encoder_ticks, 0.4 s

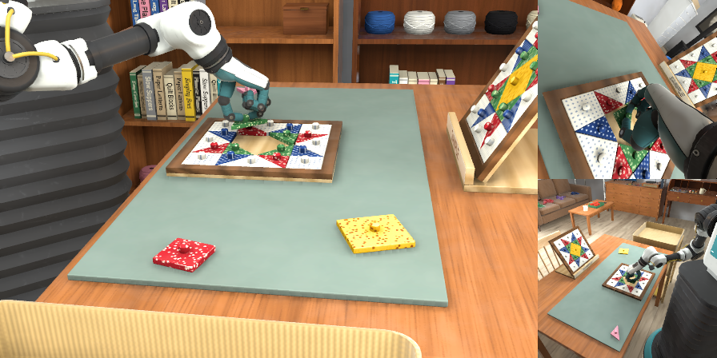R joints -25 25 127 9 -62 24, 327 -312 50, 0 0 -100, 99 -10 0, 3, tips 17 33 106, 19 58 108, 6 45 64, -10 42 57, -22 42 52. Torso joints 361. Base. Camera -206 -1314 414, 46 80 -39, 86 -51 -3
1764,2338,3490,2147,1337,2316,3,17,33,106,19,58,108,6,45,64,-10,42,57,-22,42,52,361,0,0,2048

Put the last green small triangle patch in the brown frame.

1762,2331,3471,2154,1360,2290,0,18,35,105,19,54,106,6,44,65,-10,43,57,-21,41,52,361,0,0,2048
